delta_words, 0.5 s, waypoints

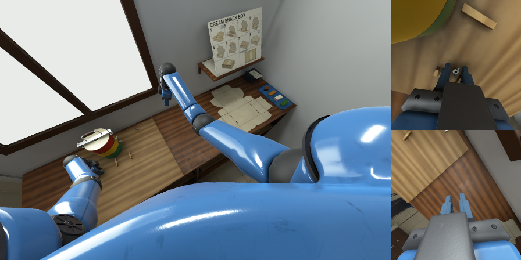R -177 616 548, -21 98 0, -6 -1 100, 20. L -648 908 193, 0 100 0, 72 0 -70, 28. Base. Camera 933, 0 87 49, 100 0 0

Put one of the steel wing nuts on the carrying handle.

R right 0 L right 0 close 28 B500500500
